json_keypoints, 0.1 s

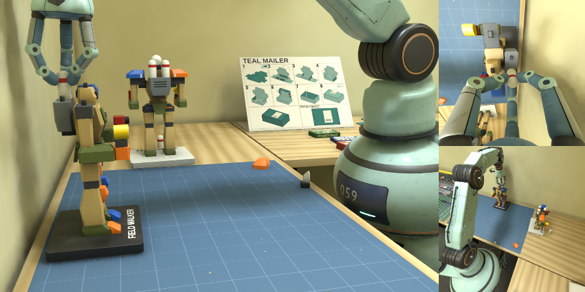R 620 -76 1046, 7 1 -100, 72 -70 4, 12, tips 0 -13 145, 14 8 145, -10 7 145. Base. Camera 719 646 1099, -45 -86 -23, -89 46 0
{"arm": {"points": [611.6, -76.8, 1166.2, 608.1, -65.0, 1045.7, 631.0, -87.1, 1047.1], "thumb": [0.0, -13.2, 144.9], "index": [13.8, 8.3, 145.5], "middle": [-10.5, 6.7, 145.4]}, "base": [0.0, 0.0, 0.000]}

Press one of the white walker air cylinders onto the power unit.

{"arm": {"points": [614.6, -77.8, 1151.6, 607.8, -63.9, 1031.1, 634.9, -90.2, 1032.4], "thumb": [0.0, 10.4, 130.3], "index": [-16.0, -10.0, 122.3], "middle": [19.2, -11.1, 120.9]}, "base": [-0.1, 0.0, 0.000]}
